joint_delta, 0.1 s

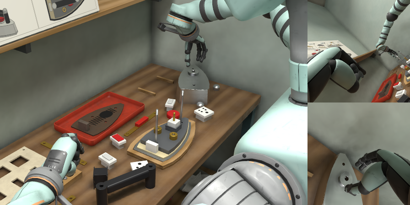R joints 108 73 -117 68 -126 98 -95, 576 -536 99, -1 0 -100, -14 -99 0, 48, tips 13 9 104, 20 69 106, 5 70 105. L joints 33 79 -35 125 14 24 47, 451 130 166, 33 -78 -53, -20 49 -85, 0, tips 18 -37 67, 15 -39 104, 5 -37 62. Torso joints 174. Base. Camera -43 596 650, 49 -72 -49, -82 -58 3

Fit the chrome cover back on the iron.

R477497508500503476519501t500500500i500500500m500500500 L499500501500500500499500t500500500i500499501m500500500 B500500500
